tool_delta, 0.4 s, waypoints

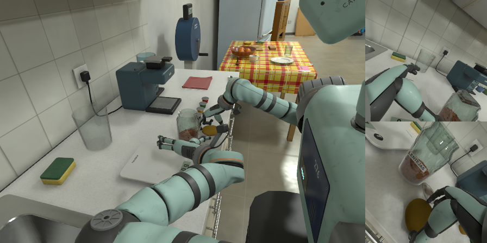R 90 509 759, 0 100 -1, -98 0 21, 46, tips 13 -1 100, 13 78 101, 5 37 63. L -13 389 544, 2 28 96, 100 0 -2, 81, tips 12 31 89, 18 -110 90, 3 -111 91. Camera 517, -2 52 85, 100 5 0

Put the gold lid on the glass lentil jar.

R500502504500500500480t500510501i501490498m500500497 L500498501500500500500t500500500i500500499m500500500
